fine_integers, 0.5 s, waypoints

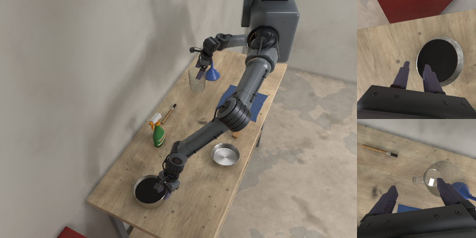R 331 -166 210, 35 -4 -94, 9 -99 7, 94. L 447 615 113, 29 13 -95, 70 -70 12, 35. Base. Camera 249 1311 1361, 10 -68 -73, -99 -10 -5
33060,-16599,21020,30324,1514,5382,9400,44738,61487,11257,-28515,-12139,-5085,3479,0,0,0

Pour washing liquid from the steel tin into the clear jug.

33065,-16603,21001,30323,1524,5386,9400,46879,62304,6567,-28468,-12251,-5096,3479,0,-3,2
